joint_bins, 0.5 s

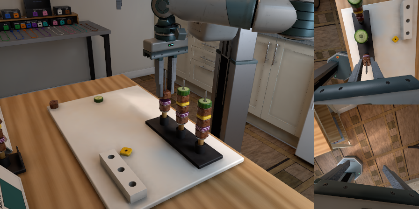R joints -19 128 24 123 -58 72 -130, 450 -368 294, 0 0 -100, -14 -99 0, 128. L joints 94 91 -91 123 -88 93 -38, 397 522 148, -1 0 -100, 94 35 -1, 30. Torso joints 722. Base. Camera 591 1272 496, -20 -87 -46, -98 21 1

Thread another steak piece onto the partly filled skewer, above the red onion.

128 128 128 128 128 128 128 255 127 127 128 128 128 128 128 55 128 128 128 128
